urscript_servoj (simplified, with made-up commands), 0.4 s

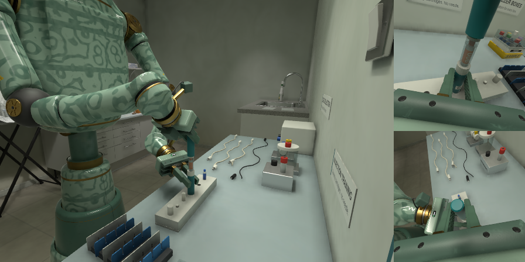R joints 23 1 -18 83 81 -96 145, 463 9 204, 9 76 -64, 99 -11 1, 21. L joints 32 14 -90 67 -45 -50 -51, 466 5 70, 87 -36 -34, -39 -92 0, 20. Torso joints 500. Base. Camera 729 -513 365, -42 88 -23, 90 43 1
right: servoj([0.4030, 0.0148, -0.3198, 1.4502, 1.4128, -1.6700, 2.5296])
right: rq_move(207)
left: servoj([0.5585, 0.2522, -1.5787, 1.1685, -0.7822, -0.8777, -0.8927])
left: rq_move(208)
set_torso([0.500])
set_base([0.000, 0.000, 0.0000])

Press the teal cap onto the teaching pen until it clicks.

right: servoj([0.3988, 0.0129, -0.3185, 1.4338, 1.4061, -1.6547, 2.5067])
right: rq_move(220)
left: servoj([0.5584, 0.2516, -1.5787, 1.1669, -0.7840, -0.8789, -0.8918])
left: rq_move(216)
